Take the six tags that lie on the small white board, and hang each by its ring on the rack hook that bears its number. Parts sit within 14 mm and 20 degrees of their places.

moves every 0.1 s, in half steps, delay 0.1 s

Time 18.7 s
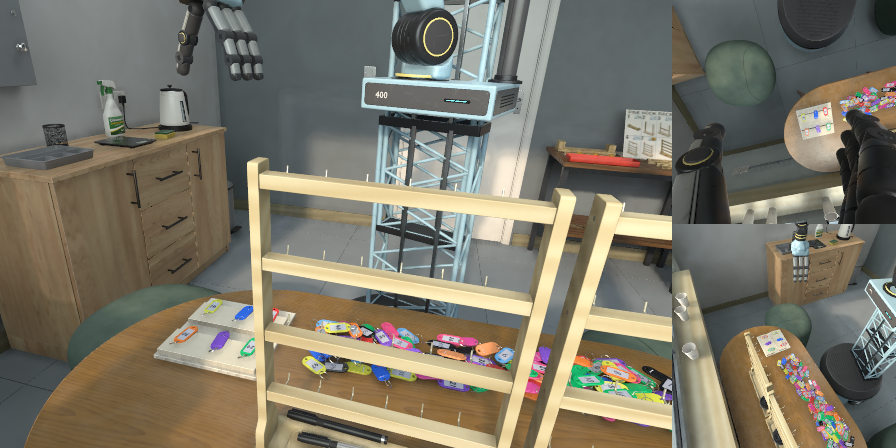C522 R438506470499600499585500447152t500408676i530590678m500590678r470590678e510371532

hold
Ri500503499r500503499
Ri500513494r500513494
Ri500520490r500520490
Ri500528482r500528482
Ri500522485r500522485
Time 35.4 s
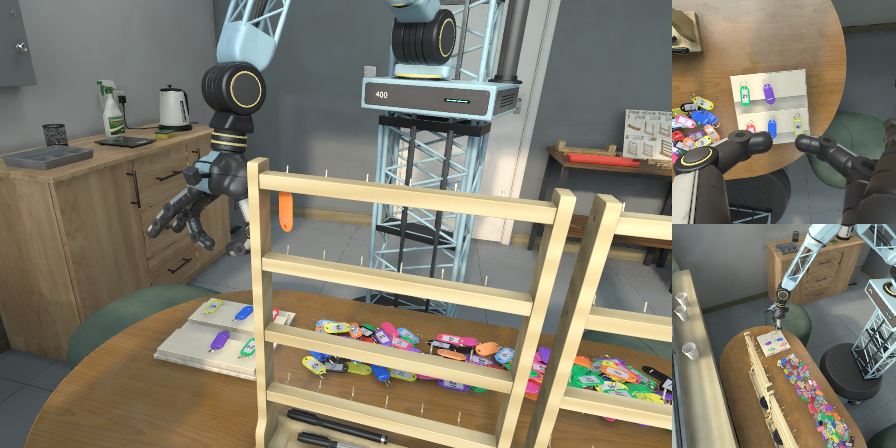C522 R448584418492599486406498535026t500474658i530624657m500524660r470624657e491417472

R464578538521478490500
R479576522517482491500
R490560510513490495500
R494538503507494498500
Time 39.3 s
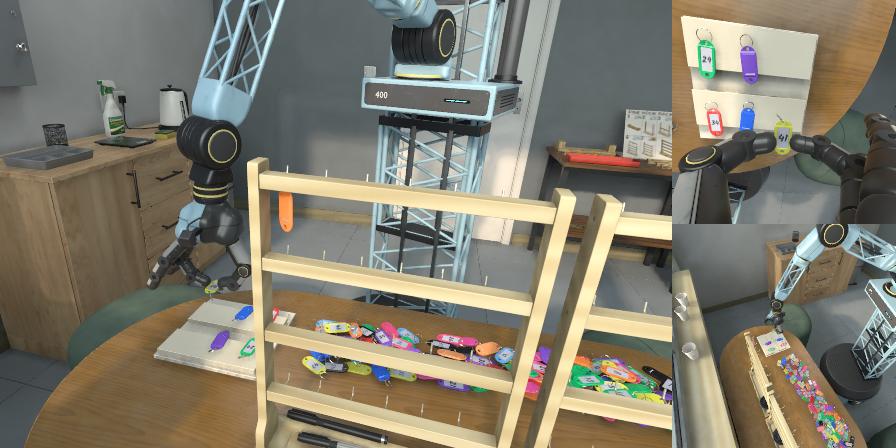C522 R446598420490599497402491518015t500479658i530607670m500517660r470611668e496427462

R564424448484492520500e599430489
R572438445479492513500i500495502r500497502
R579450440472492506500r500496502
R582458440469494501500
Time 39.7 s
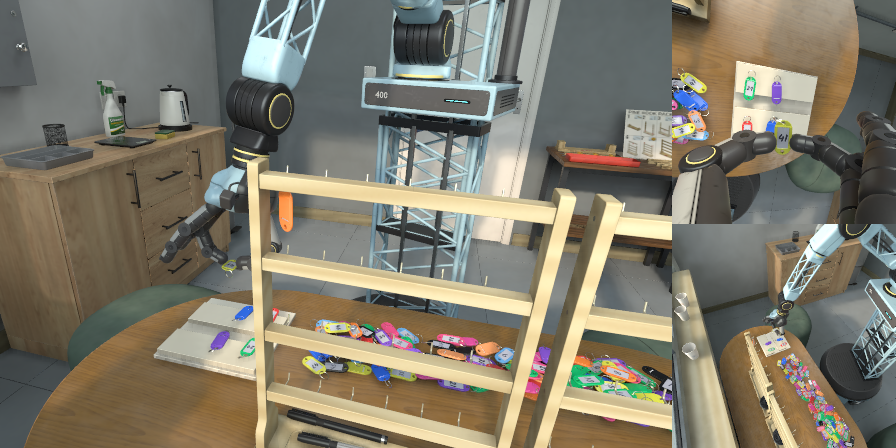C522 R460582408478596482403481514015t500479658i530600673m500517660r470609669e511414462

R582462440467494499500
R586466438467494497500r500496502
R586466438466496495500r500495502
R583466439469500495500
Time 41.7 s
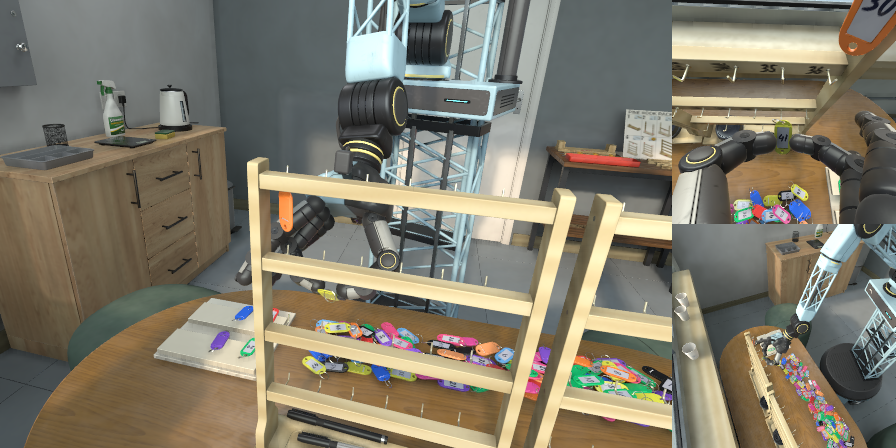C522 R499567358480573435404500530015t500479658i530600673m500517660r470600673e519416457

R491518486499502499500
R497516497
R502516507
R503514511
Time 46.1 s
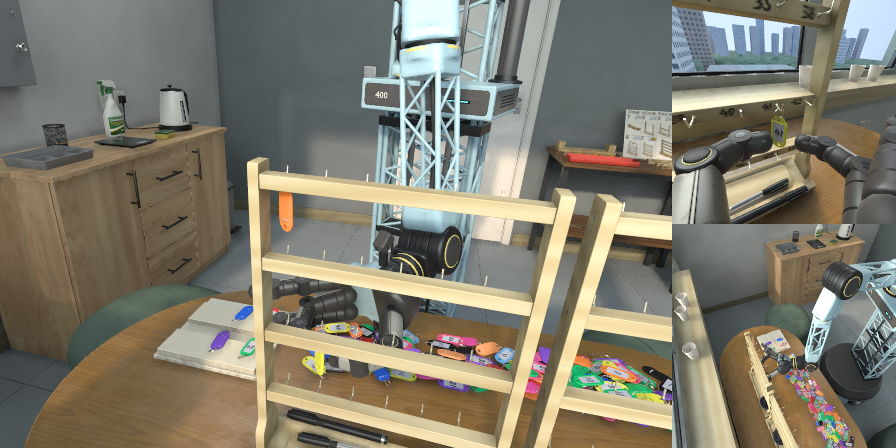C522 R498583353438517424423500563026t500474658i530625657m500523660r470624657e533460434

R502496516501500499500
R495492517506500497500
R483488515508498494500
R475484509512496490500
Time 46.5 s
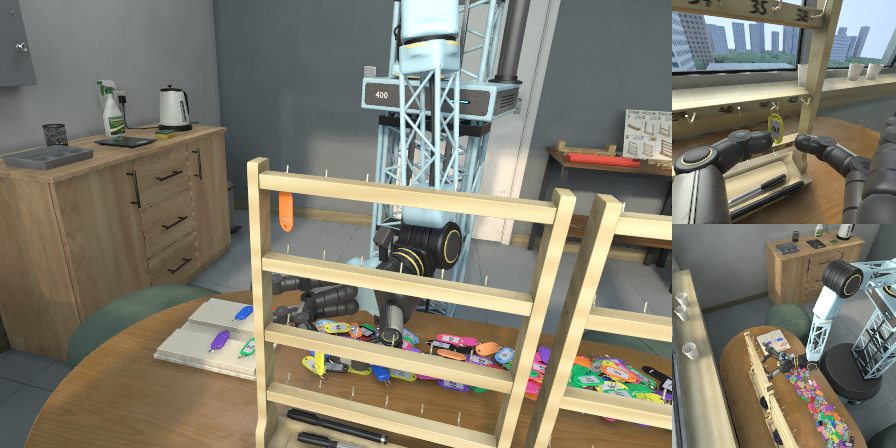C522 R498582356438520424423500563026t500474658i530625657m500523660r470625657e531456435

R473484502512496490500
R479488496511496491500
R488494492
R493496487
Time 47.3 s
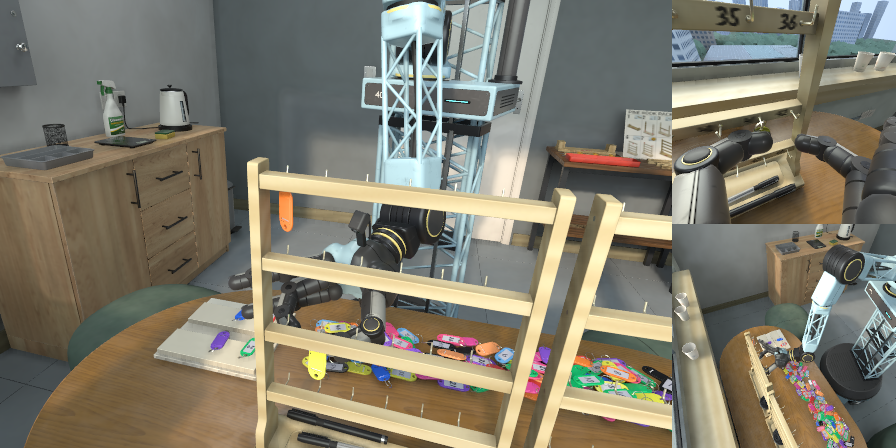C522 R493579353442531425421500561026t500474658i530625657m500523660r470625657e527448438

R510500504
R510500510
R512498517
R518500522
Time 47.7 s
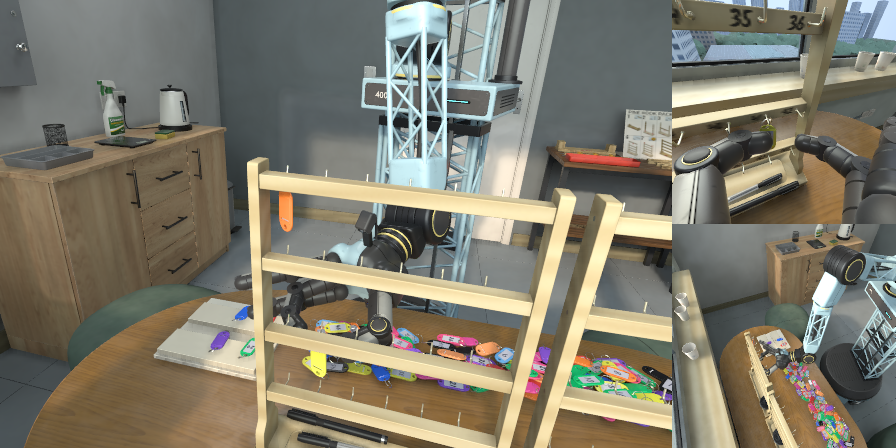C522 R496579355442531425421500561026t500474658i530625657m500523660r470625657e528448438

R519500521
R516500515
R509500508e514500497
R504500504e511502497
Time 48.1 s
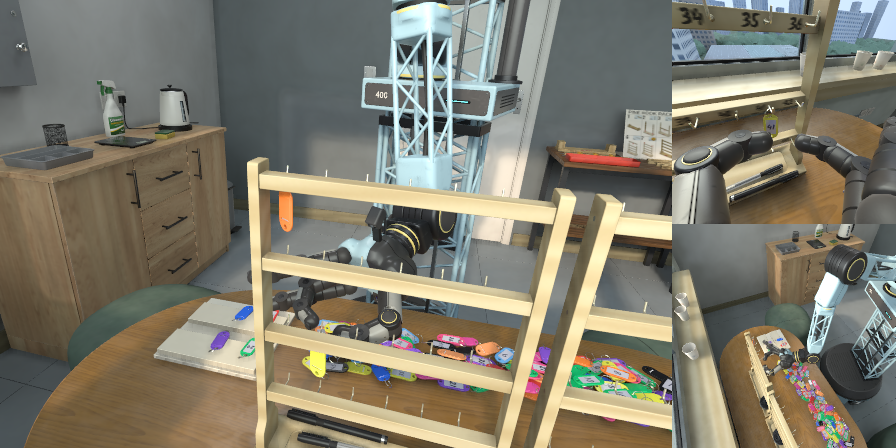C522 R499579358442531425421500561026t500474658i530625657m500523660r470625657e530447438

hold
hold
R497500503
R502498513504500498500
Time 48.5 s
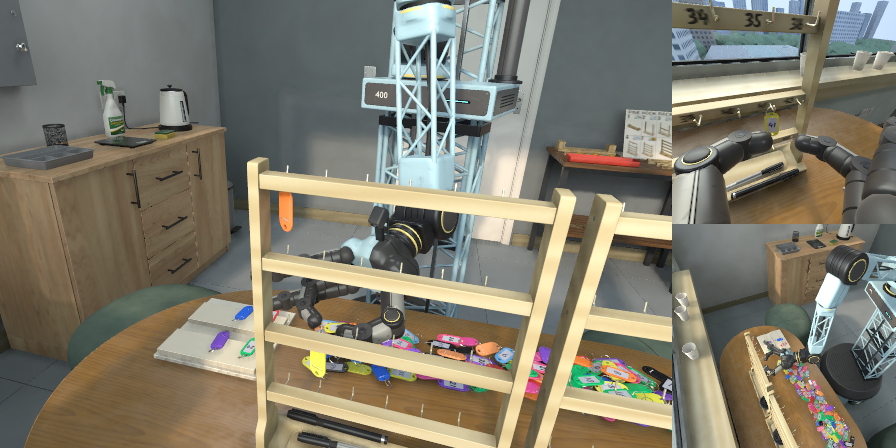C522 R499579359442531425421500561026t500474658i530625657m500523660r470625657e530447438

R506496528507498496500
R508492552511496491500
R502492571518494487500
R482498580528492482500
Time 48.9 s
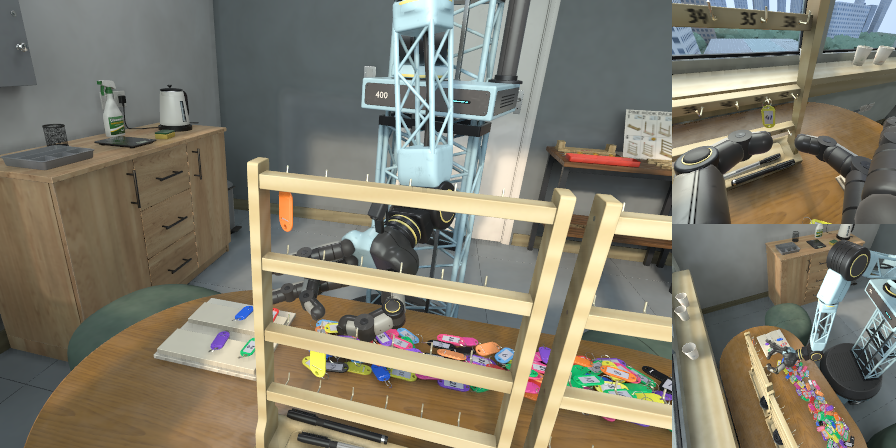C522 R501579367445538426419500559026t500474658i530625657m500523660r470625657e527438442

R458504582535490478500
R440510578539490476500
R431512575540490475500
R430512571540488475500e434440567
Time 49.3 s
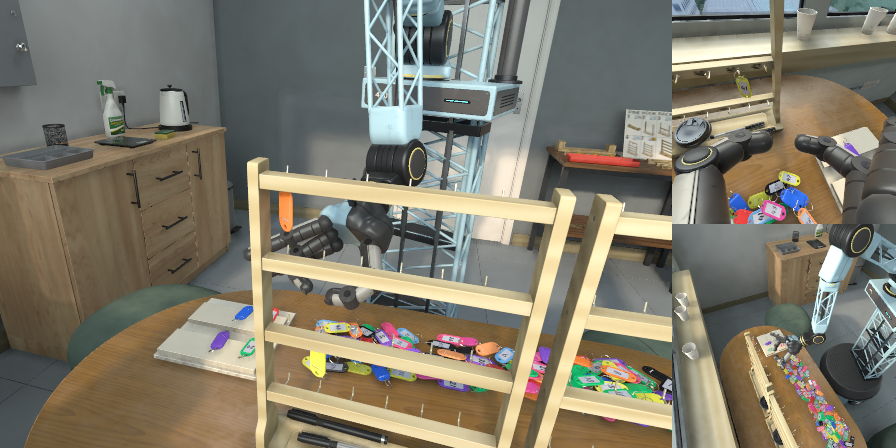C522 R492581384457563435416498554026t500474658i530625657m500523660r470625657e514424454

R430512571540488475500
R428512570542488476500
R428512570543490478500
R430512568543490478500
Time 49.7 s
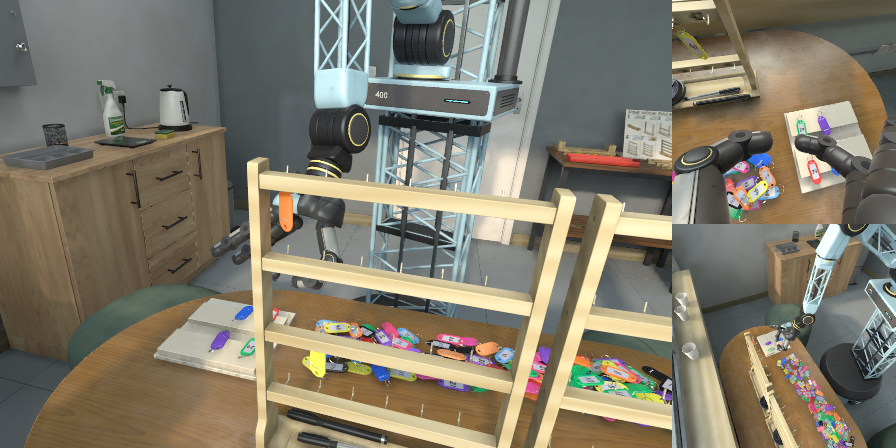C522 R478584399474585454411498546026t500474658i530625657m500523660r470625657e502416466

R431516567542488479500
R429520565542488479500
R438528560542490479500
R453548544538492484500
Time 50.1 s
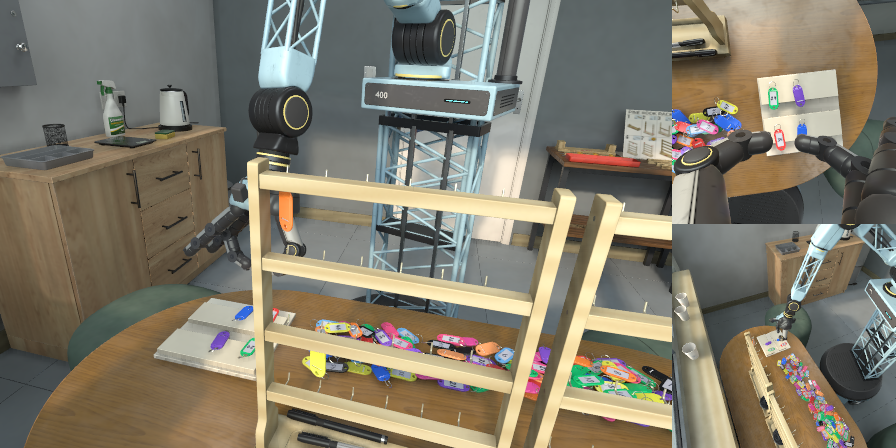C522 R464589414491597480408499539026t500474658i530625657m500523660r470625657e495418468

R470564526531492488500
R485558510521494492500
R493538504513496495500
R499518501
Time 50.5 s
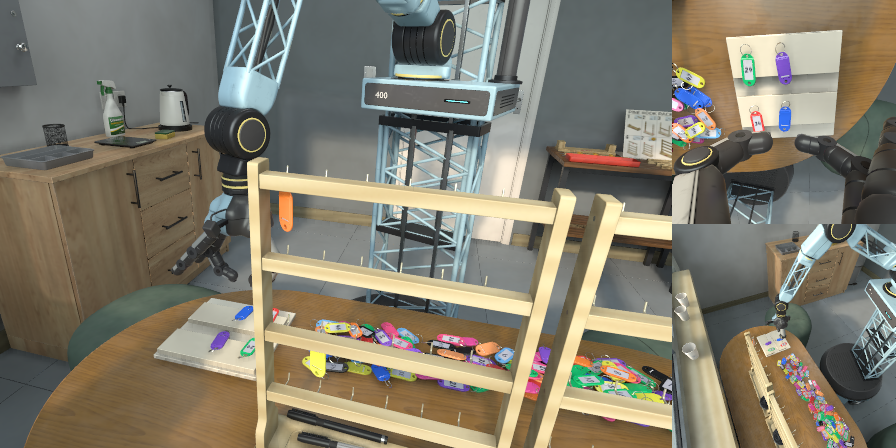C522 R459600419500600498406500534026t500474658i530625657m500523660r470625657e493430461

hold
hold
R500498500
hold
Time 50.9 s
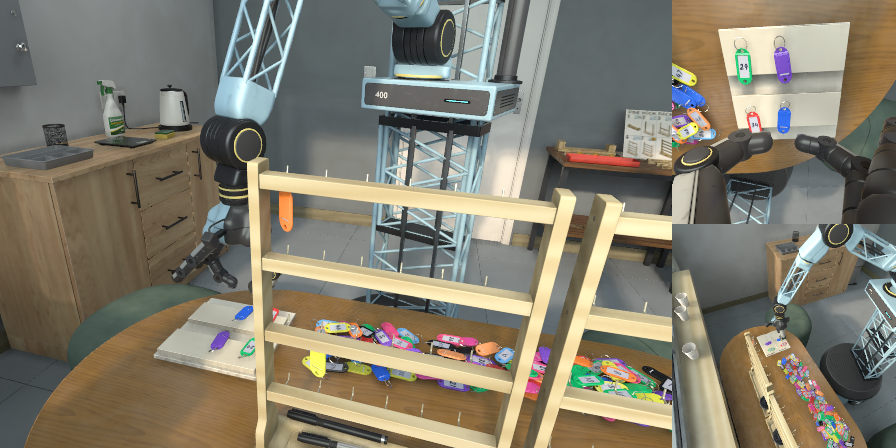C522 R459602419500600500406500534026t500474658i530625657m500523660r470625657e493431461

hold
R500510500
R500524500
R499542501e486532492
R500554503500502500500e483544489
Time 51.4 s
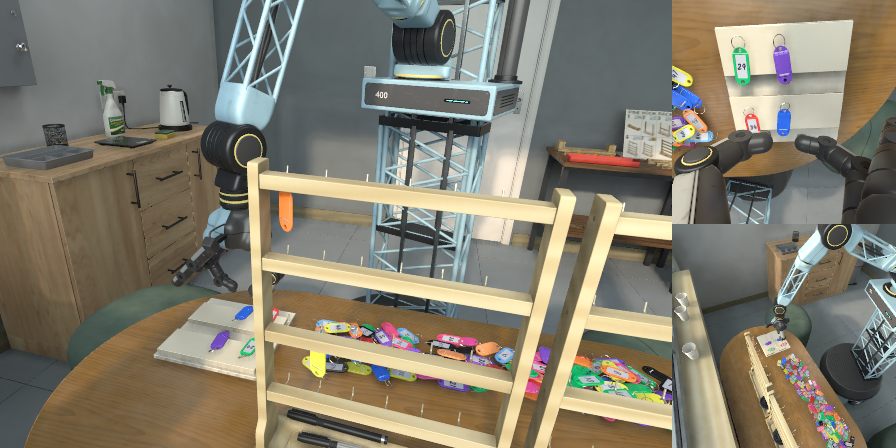C522 R459606419500600500406500533026t500474658i530625657m500523660r470625657e492435459

R500550503e486540489
R499538501
R499524501
R500516503
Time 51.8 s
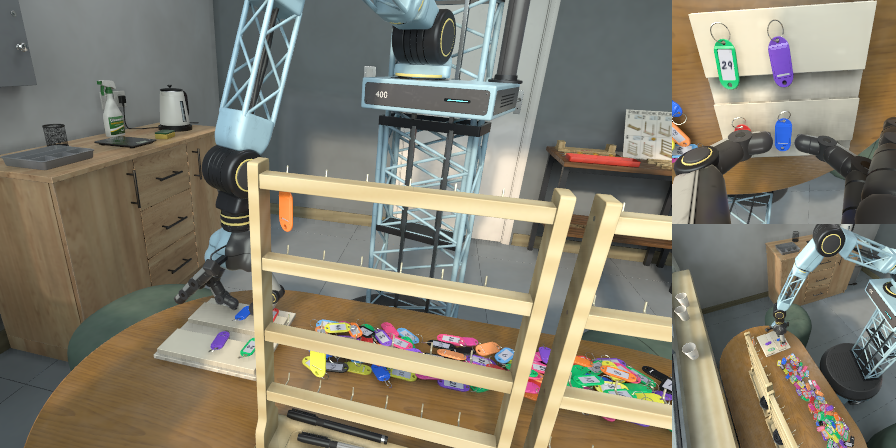C522 R458615420500600500406500534026t500474658i530625657m500523660r470625657e490443457

R500506500
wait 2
Rt500503500m500497500
Rt500505500m500496500
hold
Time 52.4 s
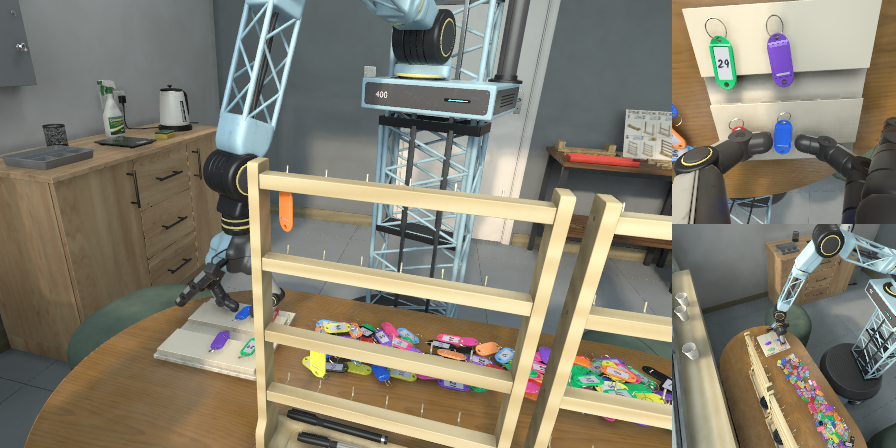C522 R459616419500600500406500534024t500475658i530625657m500522659r470625657e490443457

Rm500496500
Rt500503501m500496501
Rm500496501
Rt500500501m500500501
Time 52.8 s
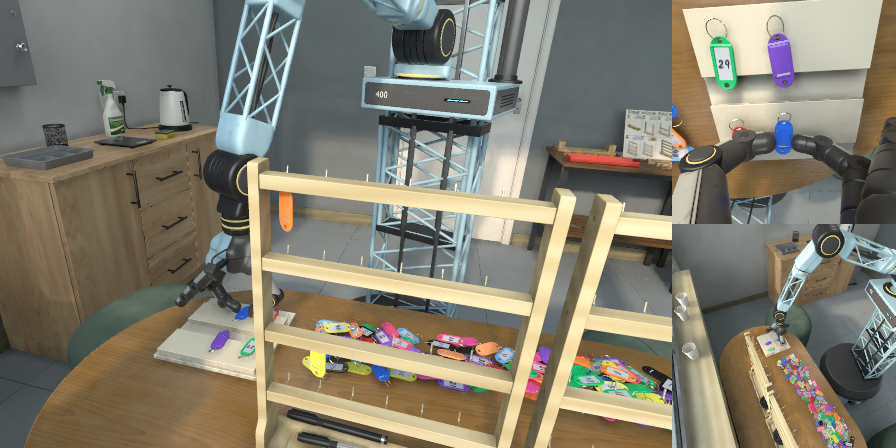C522 R459616419500600500406500534016t500479658i530625657m500518660r470625657e490443457

Rt500500499i500499501m500498499r500499501
Rt500501498i500495504m500496497r500493506
Ri500492507m500496498
R500496500t500503499i500492506m500495499r500492506
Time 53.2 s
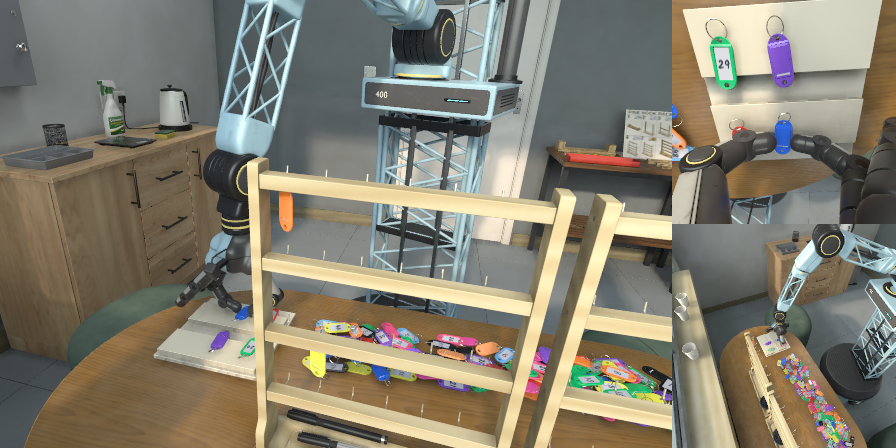C522 R458616419500600500406500534015t500479657i530622660m500517659r470621660e489443457

R500480500i500492506r500492506
R501460501501500499500i500492506r500492506
R502440504501500496500t500504499i500492505m500495498r500492505
R507426513504502484500i500492505r500492505
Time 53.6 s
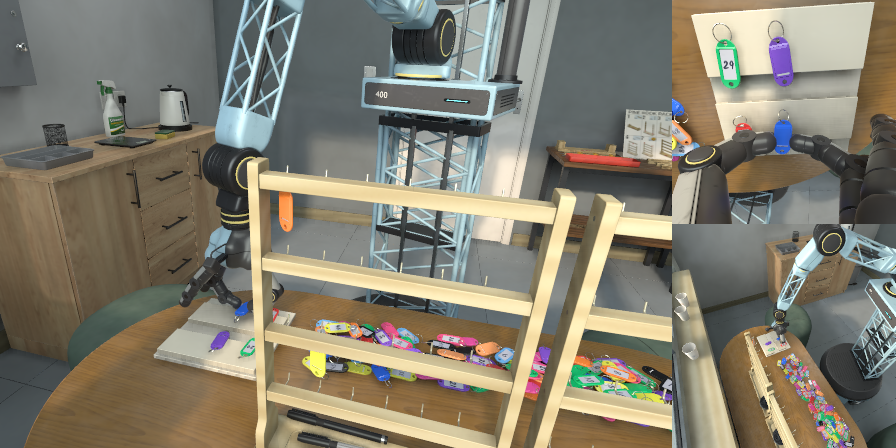C522 R459610420501600500406501534015t500479658i530612667m500517660r470612667e491437460

R513412521508504466500i500495503r500493504
R522408529510506452500i500494503m500495497r500493504
R526412533511508445500
R535422530511508439500
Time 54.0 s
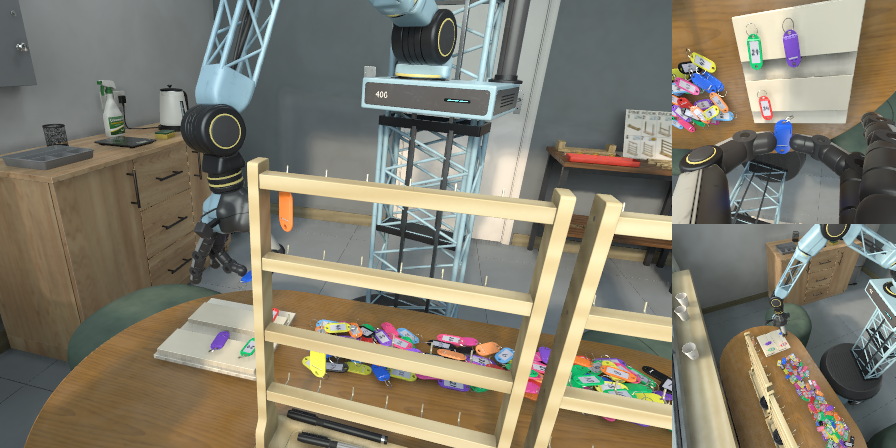C522 R463592425525597505410522538015t500479658i530604672m500517660r470603672e480428474

R539434526511508436500i500497502r500498501
R542446526514508436500e428554544
R544454523514508436500e433568536
R544456523513508435500
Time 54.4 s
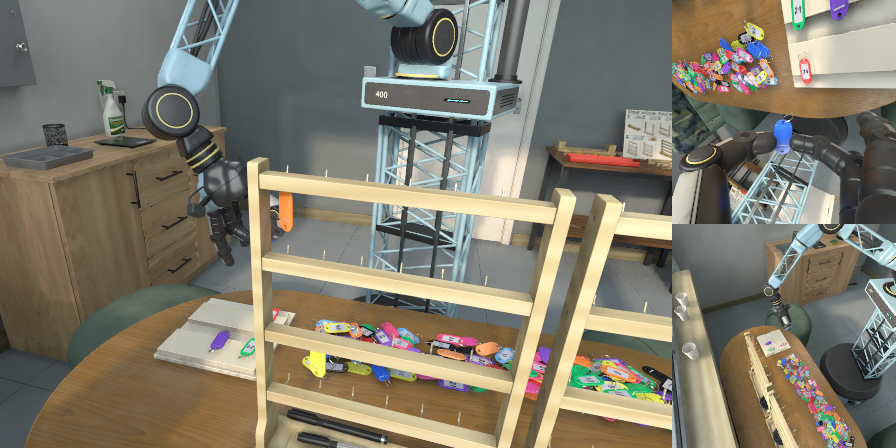C522 R472578431564577510429553547015t500479658i530601674m500517660r470601673e466436483

R546458524511508436500
R547460523511508436500
R549460521511508436500
R546462522513506437500
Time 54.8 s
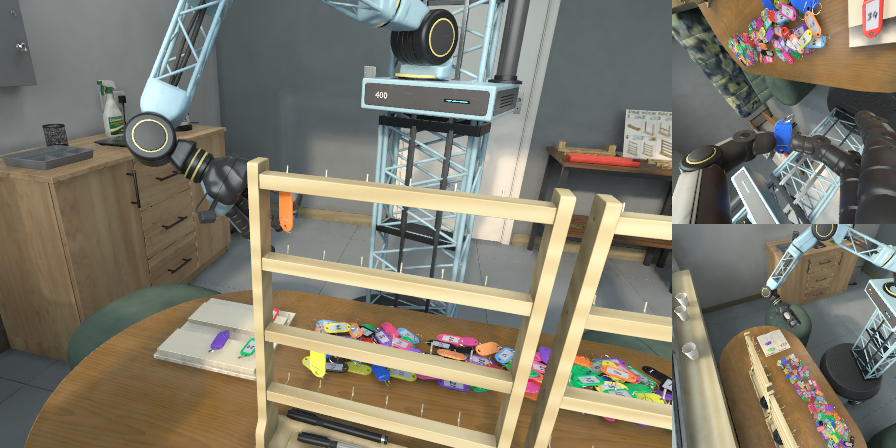C522 R484567436593536510465575556015t500479658i530600674m500517660r470601673e456450488

R543466522513506443500
R536472518509506453500
R524480512506504467500
R513490507502502480500
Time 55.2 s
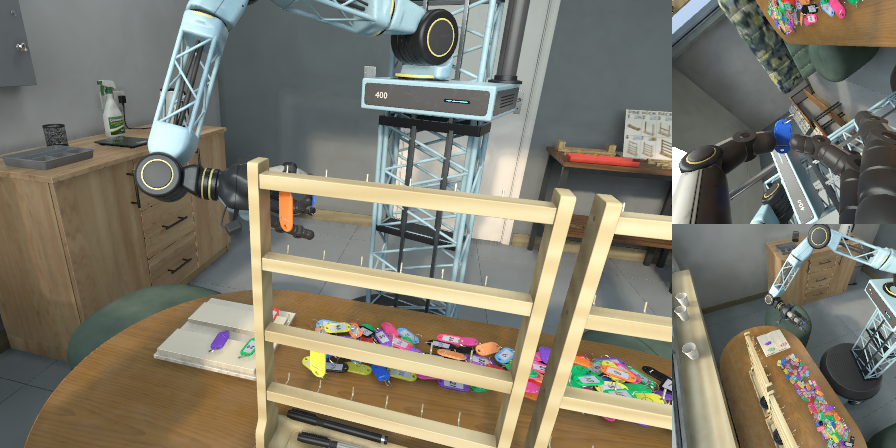C522 R491561440599506508490578562015t500479658i530600674m500517660r470601673e451462491

hold
R503500500501500496500
hold
hold
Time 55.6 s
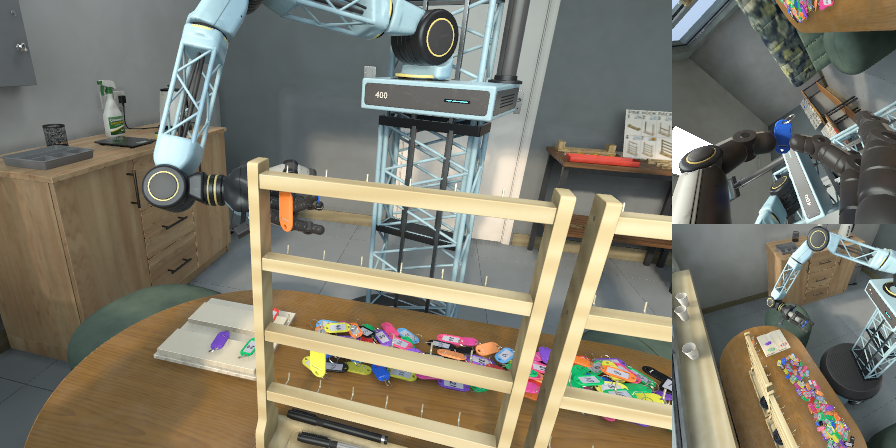C522 R493560440600500508495578563015t500479658i530600674m500517660r470601673e451464492

hold
R506494494497504506500
R511488483492506512500
R519478468485510522500
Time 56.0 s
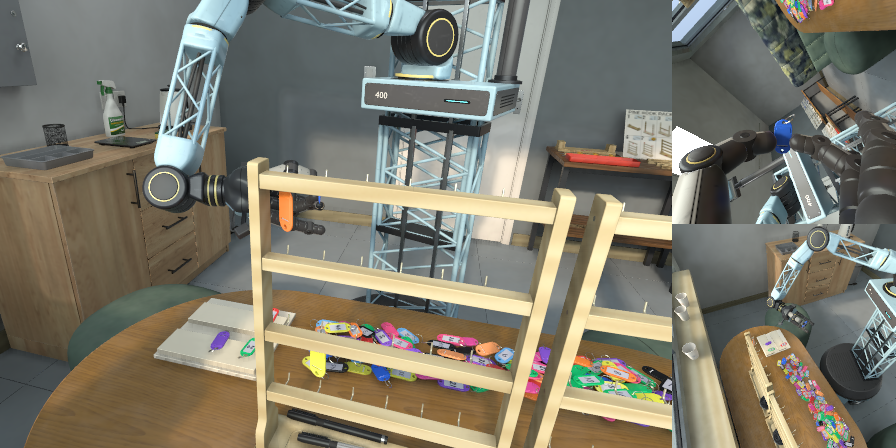C522 R493559439600502506495578562015t500479658i530600674m500517660r470601673e451460492

R527470454481516532500e517404519
R533460443478520540500e512390545
R538454437476524543500e520384549
R538454434473524546500e536374543
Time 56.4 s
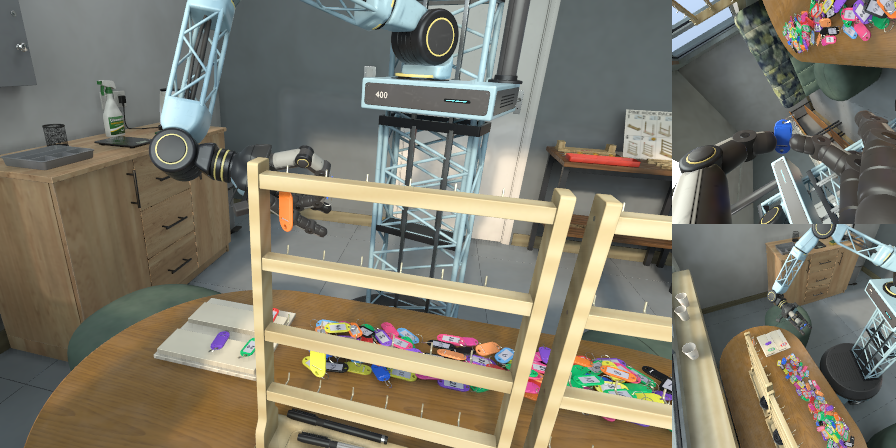C522 R500553428596525493482584551015t500479658i530600674m500517660r470601673e454439499

R539456433473524549500e552374533
R542454432473526549500
R544454431474526547500
R545454430474522547500
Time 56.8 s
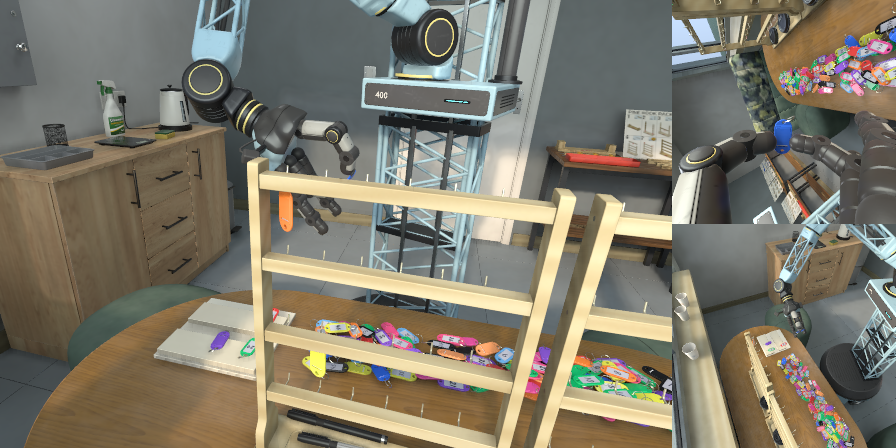C522 R508544413580552469461583539015t500479658i530600674m500517660r470601673e466415505

R546454428476522549500
R548452424479522551500
R549450422480520553500
R553452418483518556500
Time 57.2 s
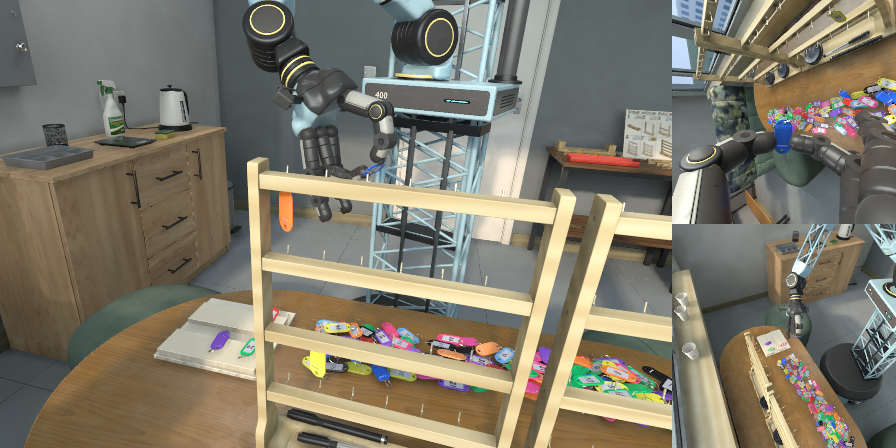C522 R517535397552569449438571533015t500479658i530600674m500517660r470601673e480399507

R552454420487516554500
R544460434491512544500
R534470450494508533500
R526476458496508527500
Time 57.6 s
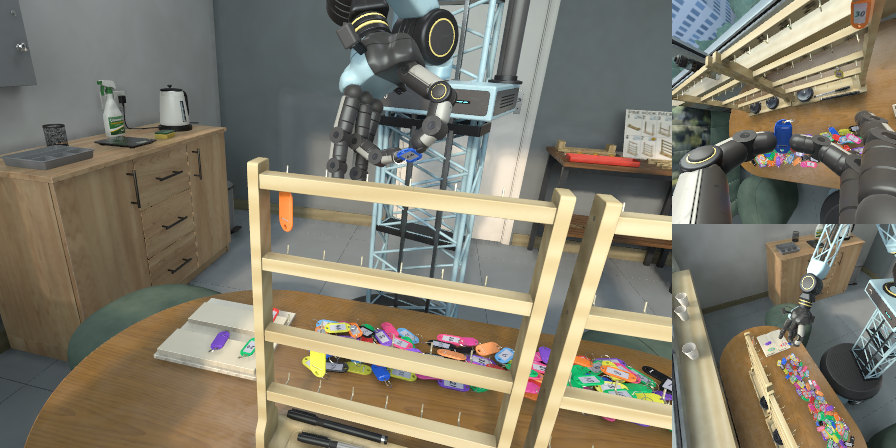C522 R526527382522577440420549534015t500479658i530600674m500517660r470601673e497390501

R524478460498508526500e588470465
R526480461498506526500e584476467
R519484463499506524500e577482468
R513486463499504524500e567490470
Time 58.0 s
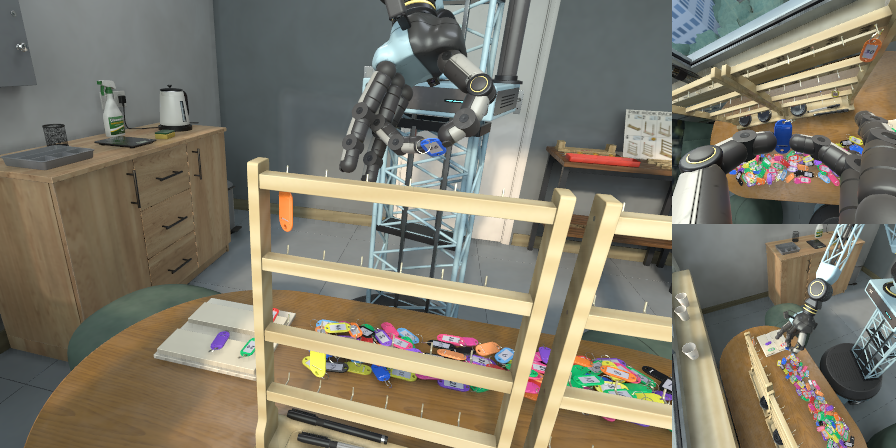C522 R531522373505578438414535536015t500479658i530600674m500517660r470601673e514385493

R515486464499504524500e553496473
R516486466499506521500e533504474
R510490457499506527500e526514464
R504498440499506535500e533528445
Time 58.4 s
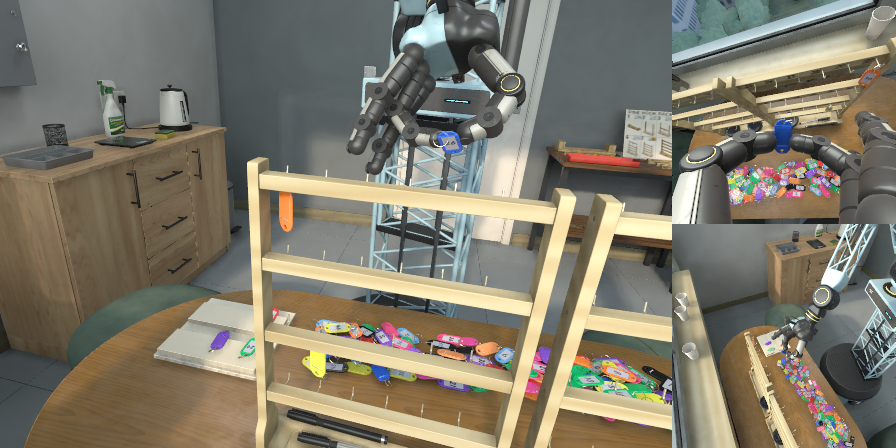C522 R533519366490578438410521539015t500479658i530600674m500517660r470601673e523385487

R503502439499506535500
R500504456499506527500
R495500479499504516500
hold
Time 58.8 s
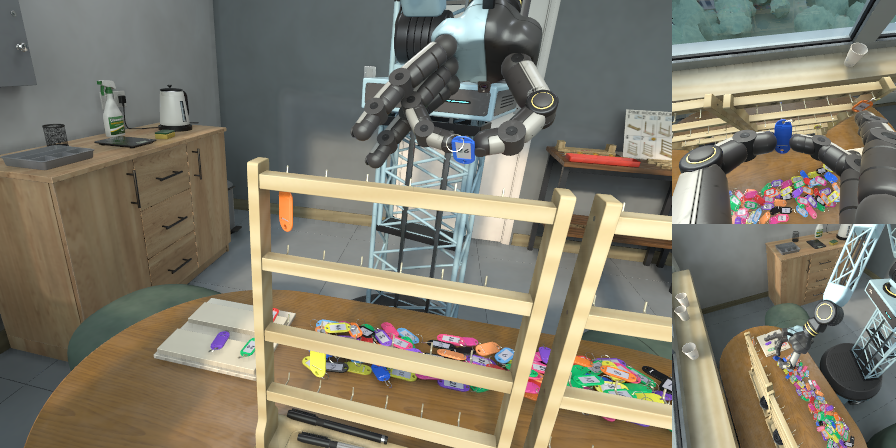C522 R533520355472574439410501543015t500479658i530600674m500517660r470601673e528390478

R500500497
hold
hold
R497504489
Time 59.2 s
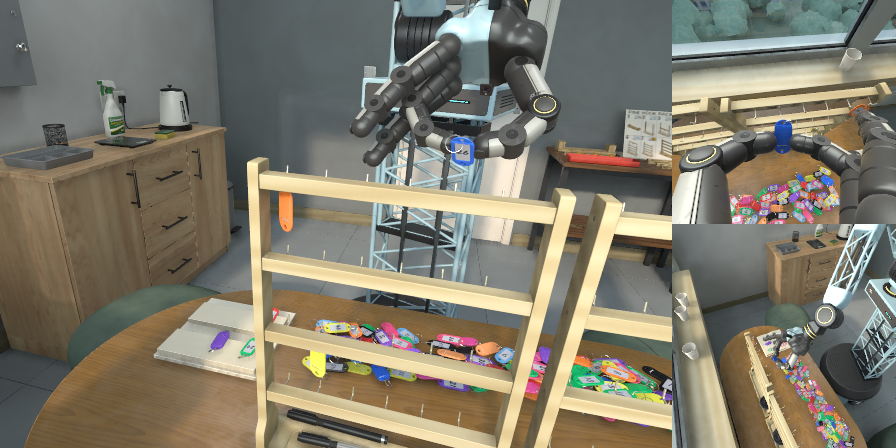C522 R533519354471573439410500543015t500479658i530600674m500517660r470601673e529391478

R498510476
R499518463
R498520462
R499518475
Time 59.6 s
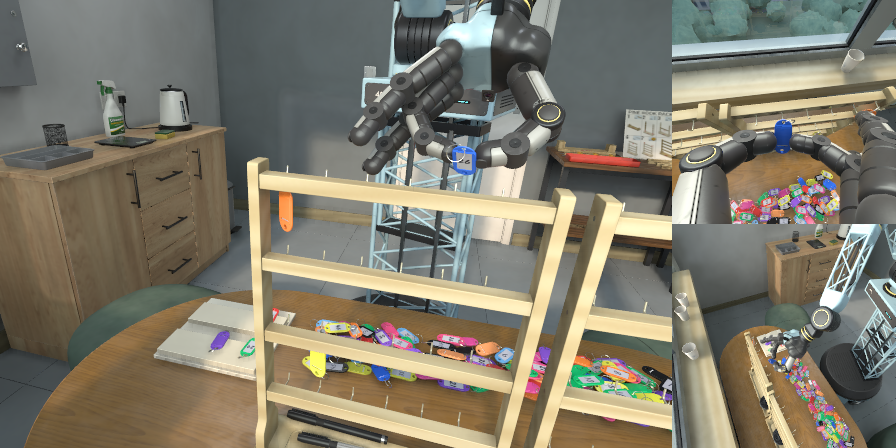C522 R532522349471573439410500543015t500479658i530600674m500517660r470601673e528395472

R500516489
R501514501
R504516510
R506514514497500500500
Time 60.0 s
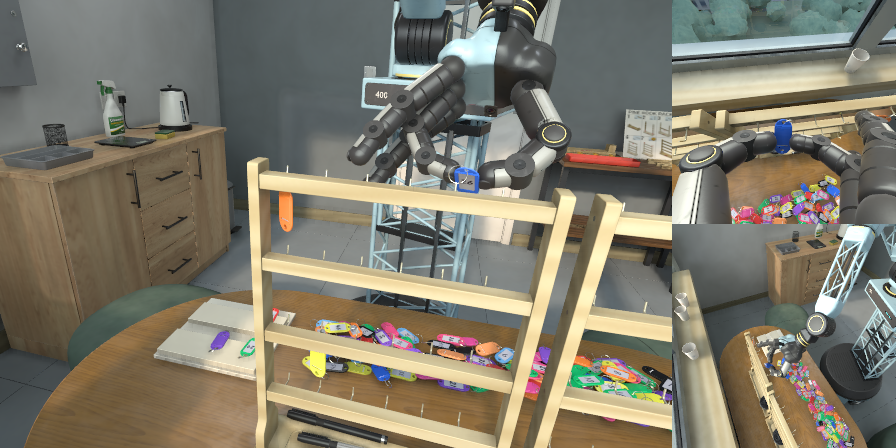C522 R533526347471573439410500543015t500479658i530600674m500517660r470601673e528398470

R505514513496500502500
R499516510490500504500
R497520506483500509500
R494520503478502512500
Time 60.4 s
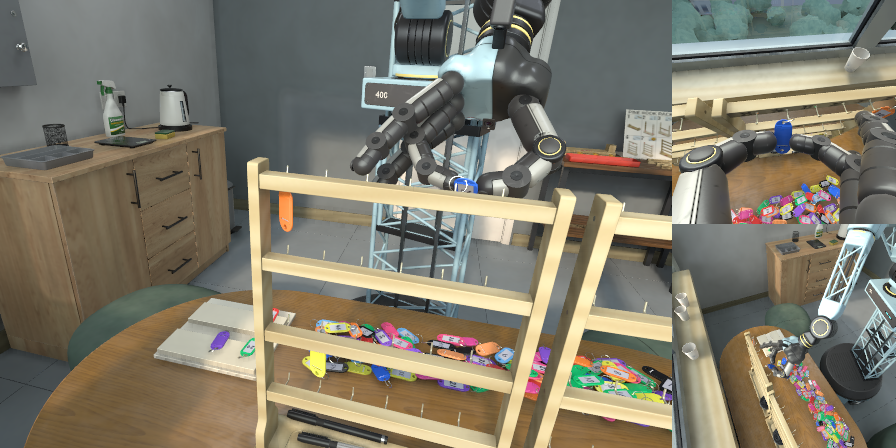C522 R533529349469569435410500543015t500479658i530600674m500517660r470601673e527399469

R493518499475502512500
R491518495473502511500
R491516492472502512500
R491516492473502513500
